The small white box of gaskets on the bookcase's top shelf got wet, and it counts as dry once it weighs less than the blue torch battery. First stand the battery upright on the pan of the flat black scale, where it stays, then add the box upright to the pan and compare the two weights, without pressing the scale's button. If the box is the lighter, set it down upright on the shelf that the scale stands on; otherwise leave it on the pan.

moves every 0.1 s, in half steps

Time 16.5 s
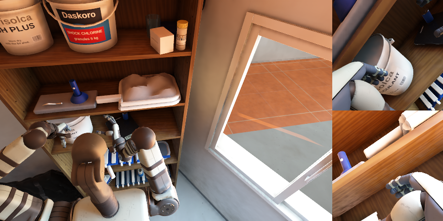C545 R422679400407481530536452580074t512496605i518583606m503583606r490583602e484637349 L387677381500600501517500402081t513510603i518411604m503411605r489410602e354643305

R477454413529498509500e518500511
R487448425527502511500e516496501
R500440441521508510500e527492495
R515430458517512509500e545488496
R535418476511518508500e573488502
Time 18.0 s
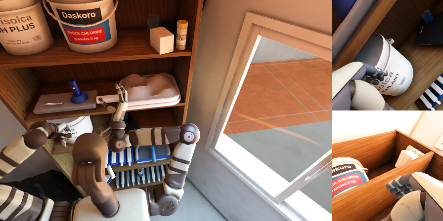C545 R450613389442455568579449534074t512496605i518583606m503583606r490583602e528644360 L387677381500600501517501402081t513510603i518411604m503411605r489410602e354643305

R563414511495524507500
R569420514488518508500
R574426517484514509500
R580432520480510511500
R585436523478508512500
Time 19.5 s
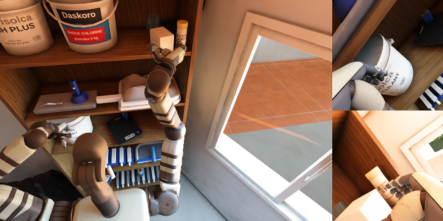C545 R506575410465502594594495535074t512496605i518583606m503583606r490583602e514647368 L387677381500600501517501402081t513510603i518411604m503411605r489410602e354643305

R515504509485500505500
R510502504491500505500
hold
hold
R503500496500500500500
hold
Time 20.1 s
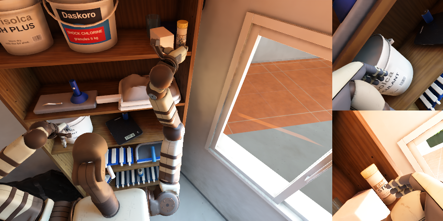C545 R507576412465507594594500535074t512496605i518583606m503583606r490583602e513645366 L387677381500600501517500402081t513510603i518411604m503411605r489410602e354643305

hold
hold
hold
R501498496
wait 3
R492500513
R485502528
R480502535
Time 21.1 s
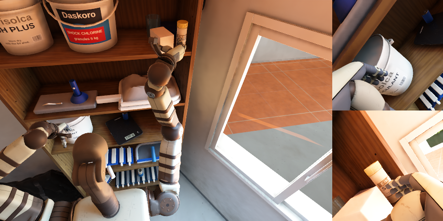C545 R505576416465507594594500535074t512496605i518583606m503583606r490583602e511646367 L388677381500600501517501402081t513510603i518411604m503411605r489410602e354643305

R480500533
R481500527
R484500520
R488500512e480498499
R491500507
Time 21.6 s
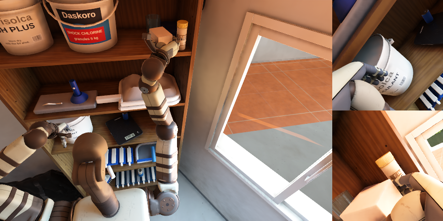C545 R500576423465507593594500535074t512496605i518583606m503583606r490583602e506646367 L387677381500600501517500402081t513510603i518411604m503411605r489410602e354643305

R496498501
hold
R500500498
hold
Rt500501500r500497500
Rt500505500i500496500m500496500r500494500
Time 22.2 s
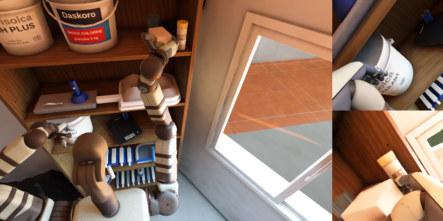C545 R499576423465507594594500535074t512496605i518583606m503583606r490582602e505645367 L387677381500600501517500402081t513510603i518411604m503411605r489410602e354643305

Rt500508500i500492500m500493500r500491500
Rt500510500i500490500m500490500r500490500
Rt500510500i500490500m500489500r500489500
Rt500510500i500490500m500489500r500489500
Rt500503500i500501500m500500499r500499500
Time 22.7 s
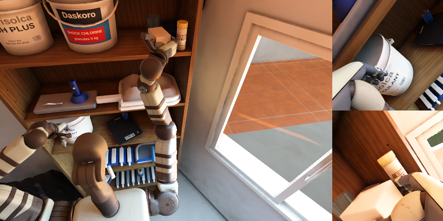C545 R499576423465507594594500535056t513502605i518571606m503571606r490570602e505645367 L387677381500600501517500402081t513510603i518411604m503411605r489410602e354643305

Rt500513500i500498500m500500499r500499500
Rt501522499i500494500m501499499r500499500
Rt501524498i500490499m501495499
Ri500489499m500493499
Ri500488499m500493499
hold
R503494492t500522497
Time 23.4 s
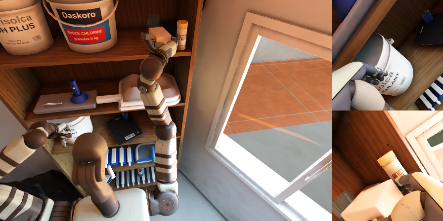C545 R499576423465507594594500535055t513505605i518573605m503573605r490573602e505645367 L387677381500600501517500402081t513510603i518411604m503411605r489410602e354643305

R502488488500502500500
R499478480504508501500
R497472471506514501500
R495476471504514499500
R494484477504512499500
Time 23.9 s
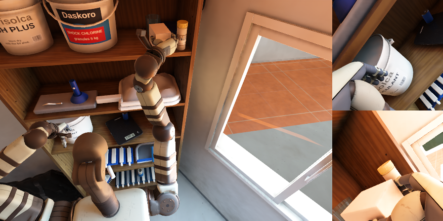C545 R499571419473505596596499527055t513505604i518573605m503573605r490573602e502641362 L387677381500600501517500402081t513510603i518411604m503411605r489410602e354643305

R496492487
hold
hold
hold
hold
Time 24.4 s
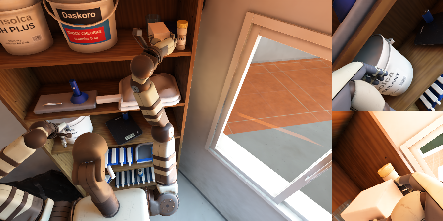C545 R498570418476504597597498525055t513505604i518573605m503573605r490573602e501641361 L387677381500600500517500402081t513510603i518411604m503411605r489410602e354643305

R503498494
R499498492502500500500
R496500487504498499500
R487502481507496497500
R478502472511492498500
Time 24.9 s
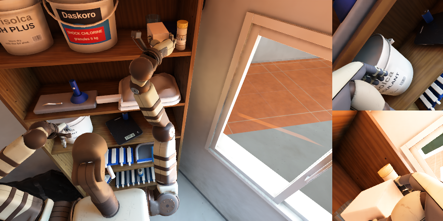C545 R497570416474501597597497526055t513505604i518573605m503573605r490573602e503642363 L387677381500600501517501402081t513510603i518411604m503411605r489410602e354643305

R468504460515488496500t499522498r501496500
R458506448519484493500
R448506438524480492500
R443506431526478492500
R439512432526476492500
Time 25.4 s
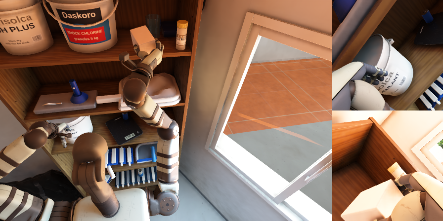C545 R484572402459485590591485539055t512505605i518572605m503573605r490573602e507646368 L387677381500600501517500402081t513510603i518411604m503411605r489410602e354643305

R438516436526476492500
R439526443524474492500
R441538451521472494500
R444550460517470495500
R444562470511468494500e497536530
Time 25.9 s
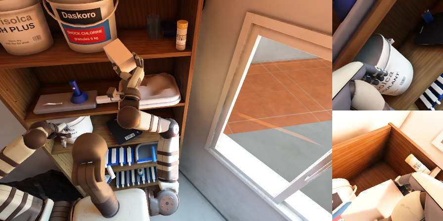C545 R466580387437471572578470556055t512505605i518572605m503573605r490573602e508653374 L387677381500600501517500402081t513510603i518411604m503411605r489410602e354643305

R445572476509466493500e496544534
R447582481507464493500t502523498i499489500
R448588485503464492500
R447588489501468492500
R447588491499472492500
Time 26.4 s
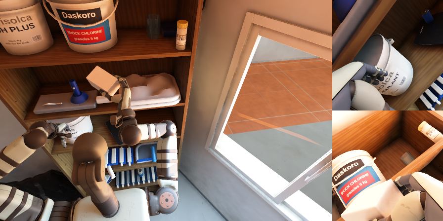C545 R451602382416472547555463575055t513505605i517573606m503573605r490573602e506667384 L387677381500600501517500402081t513510603i518411604m503411605r489410602e354643305

R446590493496474489500
R448590495492480486500
R452590498490484486500
R453594500486488485500
R455592502483492483500
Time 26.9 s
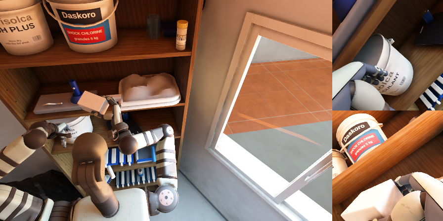C545 R436627381407485533536464586055t513505605i517573606m503573605r490573602e504680389 L387677381500600501517500402081t513510603i518411604m503411605r489410602e354643305

R457592505483494483500
R455594504481494482500
R454594506481494480500
R454592506483494481500
R460590509482496485500
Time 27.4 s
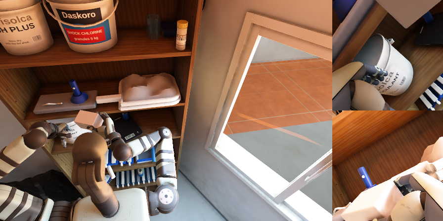C545 R423653383404507528526474593055t513505605i517573606m503573605r490573602e502688390 L387677381500600501517500402081t513510603i518411604m503411605r489410602e354643305

R467588515484500487500t500522497i500489499m500494500
R477584525486506489500
R490578537489512494500
R504572549490518498500
R514568561492524501500
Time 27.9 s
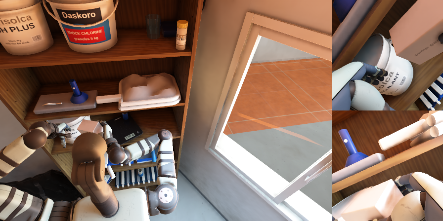C545 R418676392407517534531484594055t513506605i517573605m503573606r490573602e505694391 L387677381500600501517500402081t513510603i518411604m503411605r489410602e354643305

R522564571493530505500
R528560574495534507500
R531560577495536507500
R531560578495536507500
R527558576495534507500
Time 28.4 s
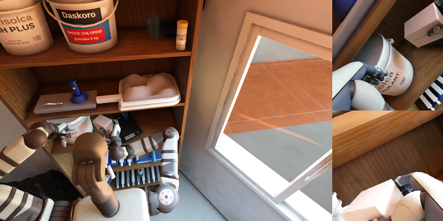C545 R425693413421515560559491580055t513506604i517573605m503573606r490573602e511688390 L387677381500600501517501402081t513510603i518411604m503411605r489410602e354643305

R524558573495534507500
R519554566495530505500
R514546557497524504500
R511540544497518504500
R506530534497512504500
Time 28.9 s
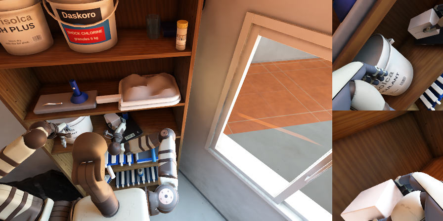C545 R429707431438514577577496563055t513506604i517573605m503573606r490573602e507692391 L387677381500600501517500402081t513510603i518411604m503411605r489410602e354643305

R501520520500506502500
R498510510
R500504502
hold
hold
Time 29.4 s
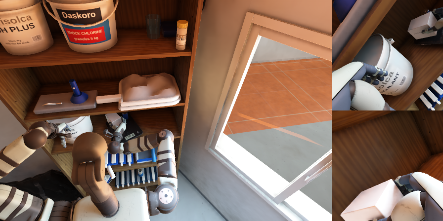C545 R429710435440514578579497561055t513506604i517573605m503573606r490573602e505694391 L387677381500600501517500402081t513510603i518411604m503411605r489410602e354643305

R502502498
R502506498
R503510496
R503512496
R503514496498500500500
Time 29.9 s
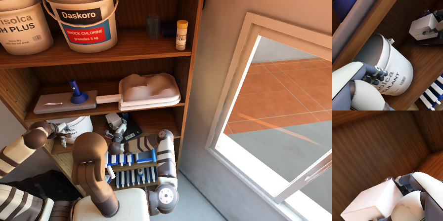C545 R429713435440514578579497561055t513506604i517573605m503573606r490573602e505694391 L387677381500600501517500402081t513510603i518411604m503411605r489410602e354643305

R505514495
R507510495
R505506495t499522498i501488500r499497499
hold
R503500496
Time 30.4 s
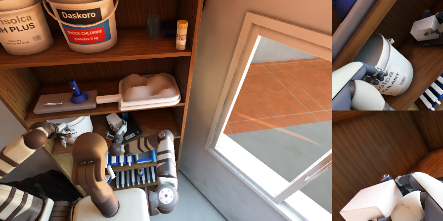C545 R429715434440515578579498561055t513506605i518573606m503573606r489573602e505695391 L387677381500600501517501402081t513510603i518411604m503411605r489410602e354643305

hold
Rr501495500
Rt498516499i500491500m500495500r500497500
Rt499505500i500497500m500498500r500499500
Rt500499500i500501500m500501500r500501500
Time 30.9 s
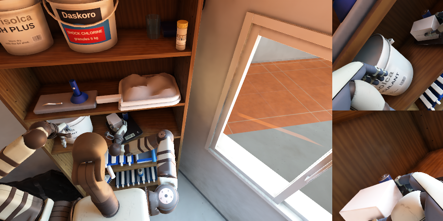C545 R430715434440515578579498561056t513505605i518573606m503573606r489573602e505695391 L387677381500600501517500402081t513510603i518411604m503411605r489410602e354643305

Rr500501500
Ri500501500m500501500r500501500
Rt499500500i500501500m500501500r500502500
Rt499498500i500503500m500503500r500504500
Rt499493500i500507500m500507500r500508500
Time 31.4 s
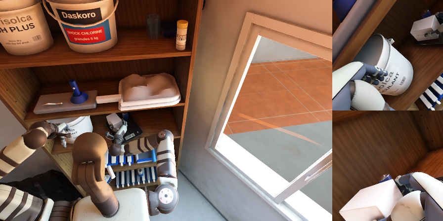C545 R429715434440515578579497561061t513502605i518577606m503576606r489577602e505695391 L387677381500600501517500402081t513510603i518411604m503411605r489410602e354643305

Rt500490500i500509500m500509500r500510500
Rt500490499i499509499m500510499r500510500
Rr500506500
Rr500503500
hold
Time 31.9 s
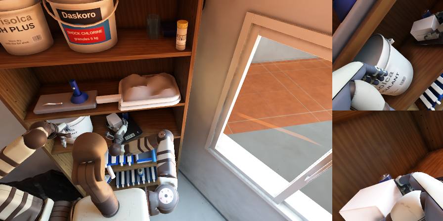C545 R430715434440515578579498561081t513492604i517587605m503587605r489588602e505695391 L387677381500600501517500402081t513510603i518411604m503411605r489410602e354643305

Ri500501500
hold
hold
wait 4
Rt500506501i500496501m500496501r500496500
Rt500509501i500492501m500492501r500492500
